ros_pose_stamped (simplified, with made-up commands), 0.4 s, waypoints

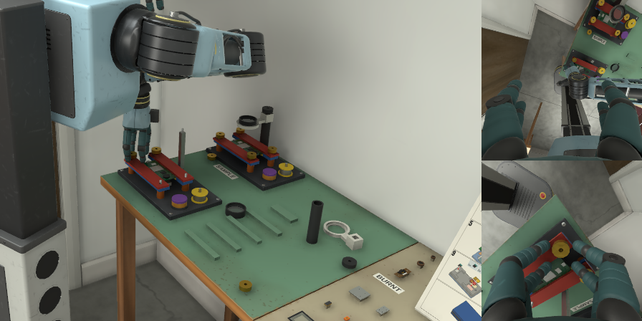R 343 50 69, 0 0 -100, 87 49 0, 32, tips 19 -24 131, 19 24 131, -19 23 131, -19 -24 131. L 397 108 438, 0 0 -100, 0 -100 0, 112, tips 19 66 131, 19 -66 131, -19 -66 131, -19 66 131. Base. Camera -737 -825 759, 79 42 -45, 50 -86 8
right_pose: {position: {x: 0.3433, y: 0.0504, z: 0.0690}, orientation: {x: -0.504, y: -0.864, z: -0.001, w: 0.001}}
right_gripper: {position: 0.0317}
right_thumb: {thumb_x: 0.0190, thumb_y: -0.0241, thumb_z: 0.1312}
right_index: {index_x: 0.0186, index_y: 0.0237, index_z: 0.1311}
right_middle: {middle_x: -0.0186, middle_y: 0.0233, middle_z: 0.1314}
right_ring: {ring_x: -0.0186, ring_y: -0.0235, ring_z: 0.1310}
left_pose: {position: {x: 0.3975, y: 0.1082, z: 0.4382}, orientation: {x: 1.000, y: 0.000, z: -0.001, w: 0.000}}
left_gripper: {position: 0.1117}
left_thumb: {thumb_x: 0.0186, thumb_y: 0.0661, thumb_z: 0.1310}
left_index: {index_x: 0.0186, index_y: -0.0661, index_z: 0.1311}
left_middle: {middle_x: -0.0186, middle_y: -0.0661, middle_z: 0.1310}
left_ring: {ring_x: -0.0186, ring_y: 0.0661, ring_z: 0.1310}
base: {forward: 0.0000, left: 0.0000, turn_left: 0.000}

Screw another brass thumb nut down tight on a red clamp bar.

right_pose: {position: {x: 0.3517, y: 0.0527, z: 0.0690}, orientation: {x: -0.271, y: -0.962, z: 0.000, w: 0.002}}
right_gripper: {position: 0.0075}
right_thumb: {thumb_x: 0.0190, thumb_y: -0.0177, thumb_z: 0.1302}
right_index: {index_x: 0.0186, index_y: 0.0162, index_z: 0.1300}
right_middle: {middle_x: -0.0186, middle_y: 0.0139, middle_z: 0.1294}
right_ring: {ring_x: -0.0186, ring_y: -0.0159, ring_z: 0.1300}
